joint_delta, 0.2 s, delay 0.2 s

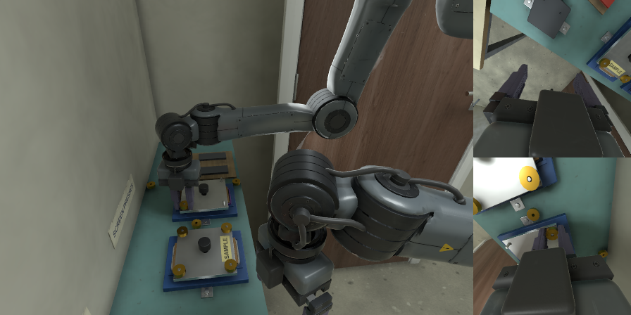R joints 6 3 27 84 -27 -91 -61, 434 -407 51, 0 0 -100, 87 -50 0, 25. L joints 8 -7 -38 92 -3 -103 42, 390 -41 129, 0 0 -100, 0 -100 0, 94. Torso joints 575. Base. Camera 557 123 517, -40 -75 -53, -88 47 -1

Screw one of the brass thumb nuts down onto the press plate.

R491496453511737499814475 L501499500499500500500500 B500500500
